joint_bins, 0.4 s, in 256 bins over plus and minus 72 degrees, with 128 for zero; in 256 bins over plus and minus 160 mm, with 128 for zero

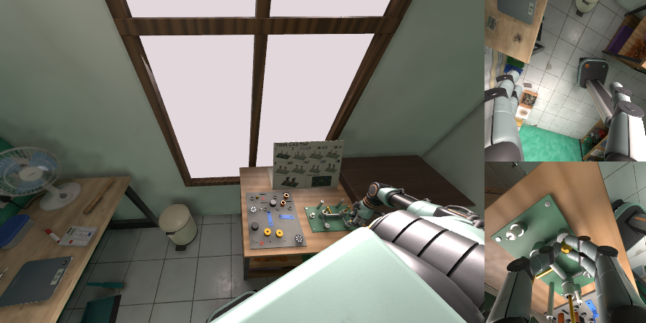R joints -25 61 54 86 -59 -170, 199 -683 72, -4 9 -100, -62 78 10, 4, tips 0 -13 145, 12 7 146, -12 9 146. L joints 25 82 114 -87 115 -63, 389 452 521, 1 -1 -100, 0 -100 1, 126, tips 0 75 145, 12 -74 147, -12 -74 147. Torso joints 899. Base. Head -26 46. Camera 125 -36 862, 63 -30 -72, -43 -90 0

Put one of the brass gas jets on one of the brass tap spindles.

133 125 123 126 127 124 0 128 127 129 128 128 128 128 127 127 128 127 128 127 129 128 255 128 128 128 128 128 128 128 128 128 128 128 128 128 128 128
